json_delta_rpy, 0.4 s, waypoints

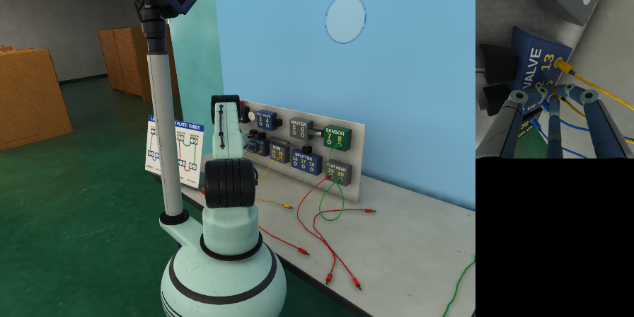R 573 564 119, 67 9 -74, -74 14 -65, 7, tips 0 -12 147, 10 4 145, -10 5 145. Base. Camera -413 -542 738, 57 71 -41, 75 -65 -7

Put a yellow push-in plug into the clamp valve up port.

{"arm": {"position": {"x": 6.5, "y": -0.8, "z": 0.4}, "rotation": {"roll": 0.1, "pitch": -0.2, "yaw": 0.0}, "grip": 0.00, "thumb": {"thumb_x": 0.0, "thumb_y": 0.1, "thumb_z": 0.0}, "index": {"index_x": -10.2, "index_y": -1.6, "index_z": -5.3}, "middle": {"middle_x": 9.7, "middle_y": -2.2, "middle_z": -5.1}}, "base": {"forward": 0.2, "left": -0.1, "turn_left": 0.0}}
